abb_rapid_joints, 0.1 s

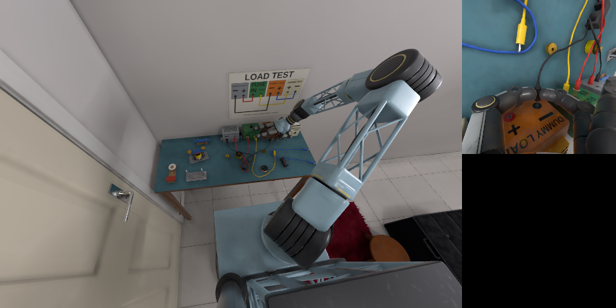R joints 52 56 32 101 4 45 -120, 648 -158 837, -1 55 -83, 2 83 55, 4, tips 0 -17 158, 30 123 158, 0 11 160, -30 126 156. Torso joints 521. Camera 11 194 1665, 55 -8 -83, -15 -99 0
MoveAbsJ [51.7,55.7,32.3,101.5,4.0,45.0,-120.5], vmax, fine, tool0;
g_MoveTo 4.3;
Set_thumb [0.0,-16.8,158.0];
Set_index [30.3,123.4,158.2];
Set_middle [0.0,10.8,160.1];
Set_ring [-30.3,126.1,155.6];
Set_torso [521.1];

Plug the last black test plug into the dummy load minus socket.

MoveAbsJ [51.4,56.0,32.3,100.9,4.0,45.1,-120.4], vmax, fine, tool0;
g_MoveTo 0.0;
Set_thumb [0.0,-2.1,148.5];
Set_index [30.3,125.6,156.7];
Set_middle [0.0,-11.9,144.9];
Set_ring [-30.3,126.3,155.4];
